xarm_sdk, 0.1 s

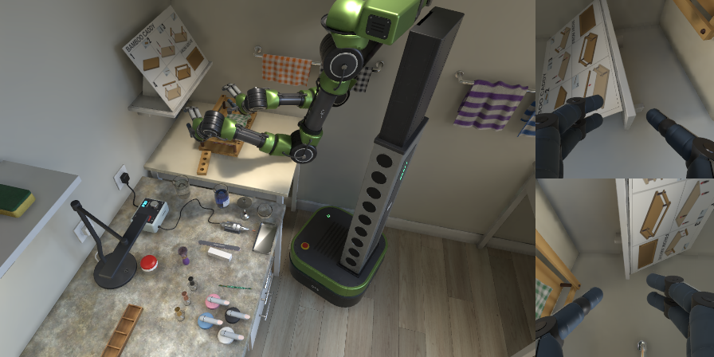R 595 192 328, 96 -24 -10, 12 7 99, 48, tips 0 -33 146, 12 32 147, -12 32 147. L 615 414 326, 92 -35 -16, -6 27 -96, 48, tips 0 33 145, 12 -32 147, -12 -32 147. Base. Camera -340 1166 1219, 41 -55 -73, -80 -60 0
right.set_servo_cartesian([594.8, 192.4, 327.6, 95.9, 5.4, 76.3])
right.set_gripper_position(326)
right.move_thumb(0.0, -33.3, 145.5)
right.move_index(11.5, 32.2, 146.7)
right.move_middle(-11.5, 32.2, 146.8)
left.set_servo_cartesian([614.7, 413.9, 326.1, -99.5, 13.1, -113.2])
left.set_gripper_position(321)
left.move_thumb(0.0, 33.0, 145.4)
left.move_index(11.5, -31.8, 146.7)
left.move_middle(-11.5, -31.7, 146.8)
base.move(0.0, 0.0, 0.0)

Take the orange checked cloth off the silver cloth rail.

right.set_servo_cartesian([580.1, 216.5, 350.4, 92.0, 2.2, 74.6])
right.set_gripper_position(330)
right.move_thumb(0.0, -33.7, 145.5)
right.move_index(11.5, 32.1, 146.7)
right.move_middle(-11.5, 32.0, 146.8)
left.set_servo_cartesian([623.1, 419.5, 351.1, -93.0, 4.6, -108.2])
left.set_gripper_position(330)
left.move_thumb(0.0, 33.4, 145.5)
left.move_index(11.5, -32.1, 146.7)
left.move_middle(-11.5, -32.7, 146.8)
base.move(-0.1, 0.0, 0.0)
